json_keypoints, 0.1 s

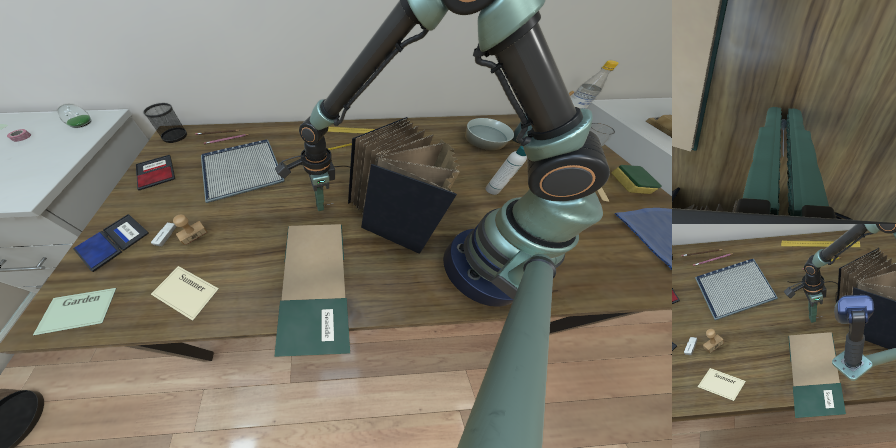R 396 188 12, 1 0 -100, 93 -38 1, 5. Camera 37 414 497, 46 -37 -81, -62 -78 0
{"arm": {"points": [395.1, 187.7, 132.1, 384.4, 192.8, 12.0, 407.5, 183.4, 12.2]}}

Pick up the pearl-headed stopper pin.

{"arm": {"points": [394.9, 187.6, 132.1, 385.7, 192.2, 12.0, 405.9, 184.0, 12.2]}}
